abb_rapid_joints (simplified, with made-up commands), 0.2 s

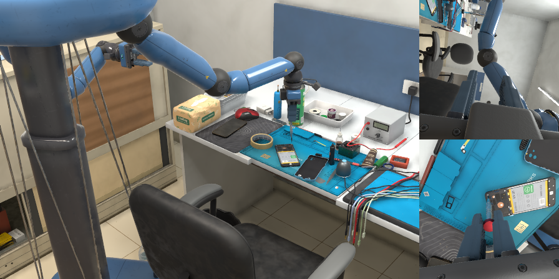R joints 52 41 56 0 -98 -152, 445 -675 885, 0 0 -100, -98 -19 0, 16. L joints -14 22 87 92 -96 19, 473 -112 1097, -35 -94 -1, -1 0 100, 35. Torso joints 686. Base. Camera -1325 -737 1774, 85 19 -49, 19 -98 -4
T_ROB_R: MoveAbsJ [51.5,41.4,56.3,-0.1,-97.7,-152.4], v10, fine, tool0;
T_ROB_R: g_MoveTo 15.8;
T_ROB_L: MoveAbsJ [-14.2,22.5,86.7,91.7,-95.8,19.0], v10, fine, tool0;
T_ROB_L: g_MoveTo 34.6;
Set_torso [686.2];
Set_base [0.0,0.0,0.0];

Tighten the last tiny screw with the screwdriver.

T_ROB_R: MoveAbsJ [51.4,41.3,55.9,-0.1,-97.3,-162.3], v20, fine, tool0;
T_ROB_R: g_MoveTo 0.5;
Set_base [-0.1,0.0,0.0];
